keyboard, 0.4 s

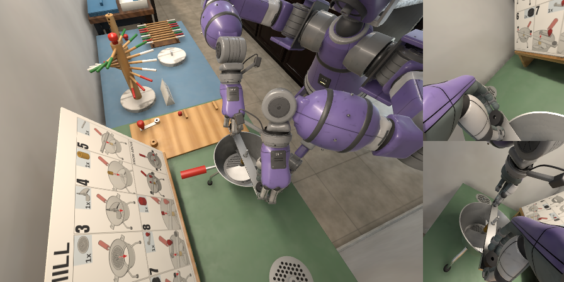R 74 488 395, 0 100 -1, 6 -1 -100, 32, tips 15 23 124, 24 70 126, 7 70 125, -10 40 66. L 134 489 189, 0 100 0, -6 0 100, 31, tips 15 -23 125, 24 -69 125, 7 -69 125, -10 -40 66. Base. Camera 1448, 0 83 56, 100 0 0

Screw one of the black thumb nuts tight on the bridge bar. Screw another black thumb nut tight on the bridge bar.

R> x11 thumb 0 5 0 index 0 -6 0 middle 0 -5 0 L> x11 thumb 0 -6 0 index 0 5 0 middle 0 4 0
